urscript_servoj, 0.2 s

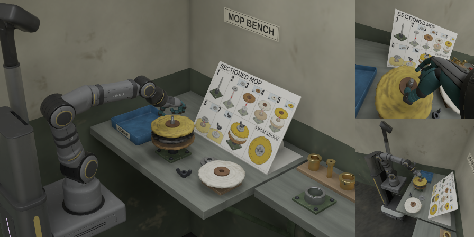R joints -21 -25 -26 120 -7 38 32, 438 -25 170, 20 37 -91, 89 -45 2, 32, tips 13 8 96, 13 70 96, 5 36 62. Torso joints 409. Base. Camera -678 -1549 1180, 53 70 -48, 79 -61 -2
servoj([-0.3664, -0.4330, -0.4519, 2.0971, -0.1268, 0.6708, 0.5580])
rq_move(153)
set_thumb([0.013, 0.008, 0.096])
set_index([0.013, 0.070, 0.096])
set_middle([0.005, 0.036, 0.062])
set_torso([0.409])
set_base([0.000, 0.000, 0.0000])

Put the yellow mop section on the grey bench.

servoj([-0.3331, -0.4205, -0.4232, 2.1798, -0.1379, 0.5832, 0.6247])
rq_move(137)
set_thumb([0.013, 0.005, 0.095])
set_index([0.013, 0.073, 0.096])
set_middle([0.005, 0.037, 0.063])
set_base([0.000, 0.000, 0.0001])
